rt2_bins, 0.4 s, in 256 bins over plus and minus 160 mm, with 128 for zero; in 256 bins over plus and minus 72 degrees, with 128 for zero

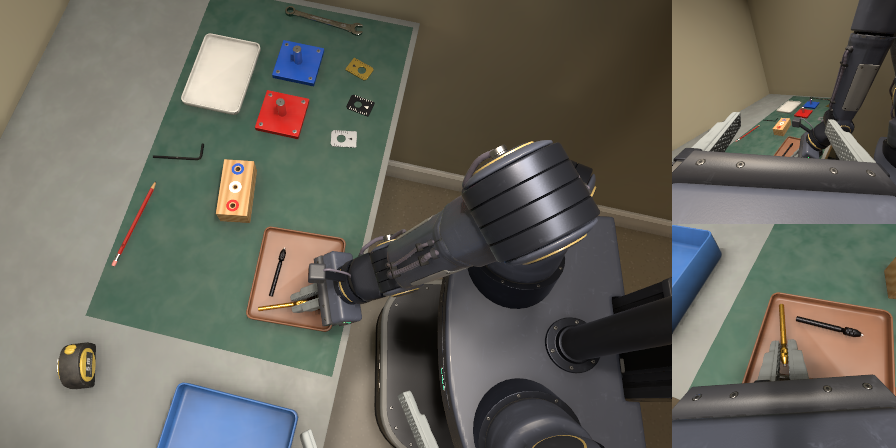R 425 -55 20, 67 12 -73, 18 -98 0, 10. L 330 126 308, 39 -92 -7, -89 -36 -26, 110. Camera 359 109 919, 1 -33 -95, -100 -4 0

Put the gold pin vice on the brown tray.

0 128 127 128 128 128 128 198 128 128 128 128 128 128 0
